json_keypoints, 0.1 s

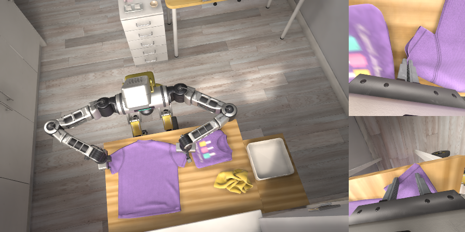R 322 -291 15, 0 0 -100, -100 0 0, 44. L 350 191 32, 0 0 -100, -21 -98 0, 3. Base. Camera 727 109 1459, -40 4 -91, 19 98 -4
{"right": {"points": [321.1, -291.3, 134.5, 353.4, -290.7, 14.6, 289.7, -290.8, 14.4]}, "left": {"points": [349.6, 191.5, 152.2, 347.7, 180.1, 32.2, 352.5, 202.6, 32.2]}, "base": [0.0, 0.0, 0.000]}

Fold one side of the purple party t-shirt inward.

{"right": {"points": [320.7, -291.7, 132.4, 352.7, -291.2, 12.4, 289.0, -291.4, 12.4]}, "left": {"points": [337.2, 195.6, 153.6, 335.5, 183.3, 33.6, 339.8, 208.8, 33.7]}, "base": [-0.1, 0.0, 0.000]}
